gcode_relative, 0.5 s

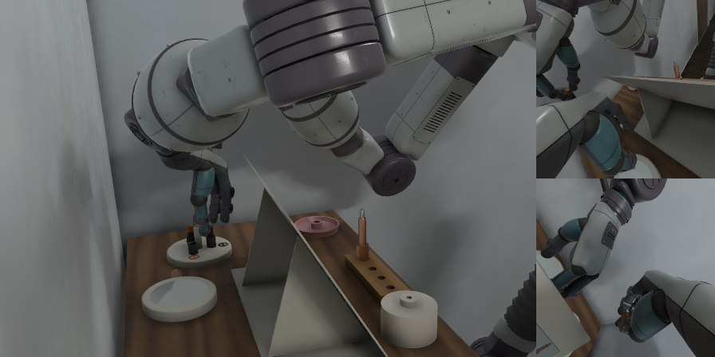R 691 -66 279, 36 -46 -81, 88 45 14, 2, tips 22 47 152, 34 72 154, 9 68 153. L 645 82 163, -1 0 -100, 18 98 0, 44, tips 21 -26 153, 34 -90 154, 9 -90 155. Base. Camera 386 1074 551, 14 -95 -29, -99 -13 -6

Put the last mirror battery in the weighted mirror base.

T1 G91 G1 X38.3 Y-17.6 Z-121.3 A22.9 B18.3 C10.2 S0.0
T2 G91 G1 X0.0 Y0.0 Z0.0 A0.0 B0.0 C0.0 S44.5
